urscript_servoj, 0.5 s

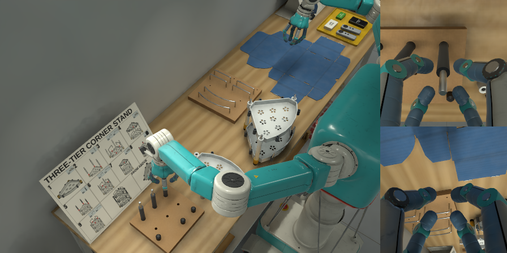R joints 68 80 -53 97 109 -85 -90, 476 -350 197, 6 30 -95, -56 80 22, 26, tips 0 -20 123, 20 0 123, 0 19 123, -20 0 123. L joints 84 86 -90 85 -76 78 -31, 469 514 126, -1 1 -100, 71 -71 -1, 33, tips 0 23 123, 24 0 123, 0 -23 123, -23 0 123. Torso joints 401. Camera -37 996 1268, 40 -49 -77, -78 -63 0
servoj([1.1933, 1.3967, -0.9254, 1.6951, 1.8948, -1.4762, -1.5735]) # right
rq_move(203) # right
set_thumb([0.000, -0.020, 0.123]) # right
set_index([0.020, 0.000, 0.123]) # right
set_middle([0.000, 0.019, 0.123]) # right
set_ring([-0.020, 0.000, 0.123]) # right
servoj([1.4613, 1.5057, -1.5769, 1.4816, -1.3229, 1.3551, -0.5489]) # left
rq_move(187) # left
set_thumb([0.000, 0.023, 0.123]) # left
set_index([0.024, 0.000, 0.123]) # left
set_middle([0.000, -0.023, 0.123]) # left
set_ring([-0.023, 0.000, 0.123]) # left
set_torso([0.401])

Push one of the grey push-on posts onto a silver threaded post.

set_middle([0.000, 0.020, 0.123]) # right
servoj([1.4374, 1.4868, -1.6281, 1.4852, -1.3257, 1.2763, -0.5451]) # left
rq_move(186) # left
set_thumb([0.000, 0.024, 0.123]) # left
set_middle([0.000, -0.024, 0.123]) # left
